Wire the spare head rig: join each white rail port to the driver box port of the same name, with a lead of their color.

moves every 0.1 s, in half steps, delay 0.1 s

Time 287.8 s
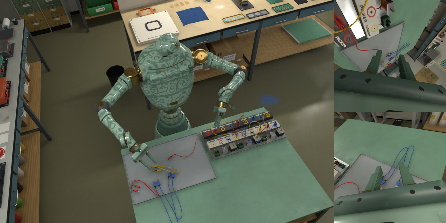C551 R444854435565557450439500421040e367819522 L543867506465567434512433426040e598843607

L414498428534470568500
L411498428537472564500
L412496425538476559500
L420498432534480546500
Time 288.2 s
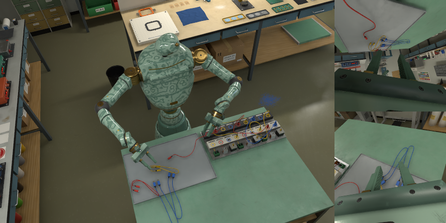C551 R444854435565557450439500421040e367819522 L524866491447561442552470420040e587850588

L433498443526484536500
L450498459518490525500e465492453
L468500470510494515500e488472465
L487502484506496506500e502472483
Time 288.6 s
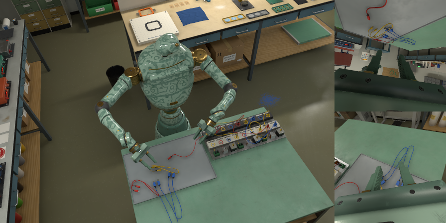C551 R444854435565557450439500421040e367819522 L511866480437557447563498423040e576850573

hold
hold
hold
hold
